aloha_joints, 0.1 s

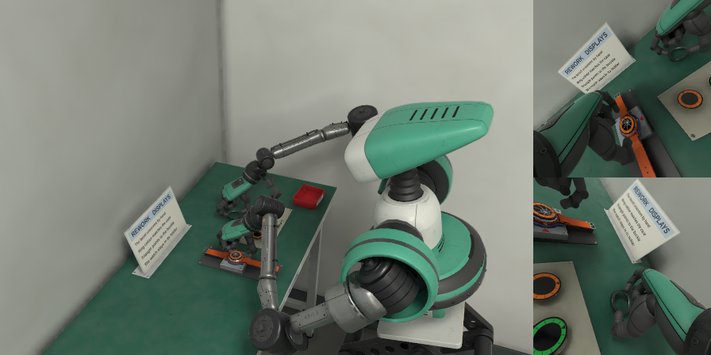R joints 105 57 -112 91 97 -33 -10, 604 -228 13, 3 1 -100, 78 63 3, 25, tips 16 20 107, 16 74 108, 6 45 63, -10 43 56, -22 42 51. L joints 57 13 -57 107 15 -100 59, 508 -32 50, -1 0 -100, -100 1 1, 34, tips 16 -13 111, 15 -81 111, 6 -44 74, -10 -40 66, -22 -39 59. Torso joints 182. Base. Camera 37 1015 1048, 29 -79 -54, -94 -35 1
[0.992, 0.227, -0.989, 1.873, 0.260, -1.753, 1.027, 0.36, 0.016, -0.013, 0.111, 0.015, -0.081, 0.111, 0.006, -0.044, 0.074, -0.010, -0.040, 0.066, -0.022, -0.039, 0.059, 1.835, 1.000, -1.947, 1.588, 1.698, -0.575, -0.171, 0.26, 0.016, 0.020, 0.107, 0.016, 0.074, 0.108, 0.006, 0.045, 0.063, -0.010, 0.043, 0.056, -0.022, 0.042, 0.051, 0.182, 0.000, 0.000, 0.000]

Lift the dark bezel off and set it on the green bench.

[0.991, 0.227, -0.988, 1.873, 0.259, -1.753, 1.028, 0.36, 0.015, -0.013, 0.111, 0.015, -0.081, 0.112, 0.006, -0.044, 0.074, -0.010, -0.040, 0.067, -0.021, -0.039, 0.060, 1.832, 0.998, -1.947, 1.585, 1.699, -0.572, -0.173, 0.10, 0.016, 0.026, 0.105, 0.017, 0.067, 0.106, 0.006, 0.045, 0.063, -0.010, 0.042, 0.056, -0.021, 0.041, 0.052, 0.182, 0.000, 0.000, 0.000]
